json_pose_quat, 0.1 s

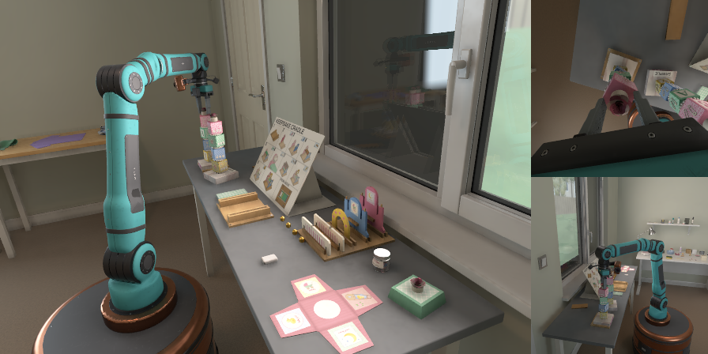R 568 474 287, 0 1 -100, 37 -93 0, 49. Base. Camera 1 -1142 553, 45 82 -35, 86 -50 -7
{"arm": {"position": [0.568, 0.474, 0.287], "rotation": [0.002, -0.982, -0.186, -0.001], "gripper": 0.049}, "base": [0.000, 0.000, 0.000]}

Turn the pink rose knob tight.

{"arm": {"position": [0.568, 0.473, 0.286], "rotation": [-0.002, -0.965, -0.261, -0.001]}}
